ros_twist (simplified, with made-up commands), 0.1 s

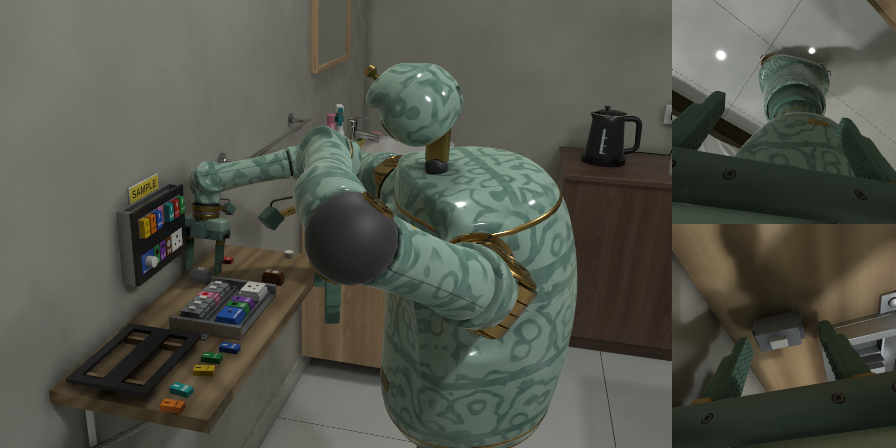R 486 -518 890, 9 16 -98, -89 46 0, 66. L 279 122 1112, 0 0 -100, 0 -100 0, 110. Base. Camera 409 1041 1567, -14 -93 -35, -99 15 2

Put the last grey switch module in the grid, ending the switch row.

right_twist: {linear: {x: 0.000, y: 0.000, z: 0.000}, angular: {x: 0.00, y: 0.00, z: 0.00}}
right_gripper: {position: 0.030}
left_twist: {linear: {x: 0.000, y: 0.000, z: 0.000}, angular: {x: 0.00, y: 0.00, z: 0.00}}
left_gripper: {position: 0.110}
cmd_vel: {linear: {x: 0.000, y: 0.000}, angular: {z: 0.00}}
